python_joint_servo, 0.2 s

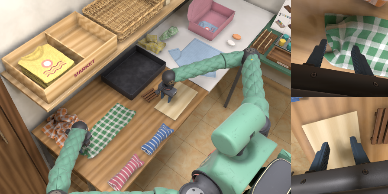R joints 80 62 -92 122 80 -83 -35, 639 -288 917, 0 0 -100, 100 9 0, 43. L joints 92 49 -113 100 87 -68 62, 779 283 847, 0 0 -100, 16 -99 0, 51. Torso joints 694. Base. Camera -25 700 2474, 39 -46 -80, -73 -68 4
right.servo_j([1.403, 1.080, -1.608, 2.127, 1.397, -1.447, -0.606])
right.gripper.move(0.043)
left.servo_j([1.614, 0.848, -1.977, 1.753, 1.518, -1.195, 1.074])
left.gripper.move(0.051)
torso.move(0.694)
base.move(0.000, 0.000, 0.000)

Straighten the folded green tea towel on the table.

right.servo_j([1.402, 1.080, -1.608, 2.126, 1.396, -1.446, -0.606])
left.servo_j([1.619, 0.847, -1.984, 1.750, 1.521, -1.191, 1.070])
torso.move(0.695)
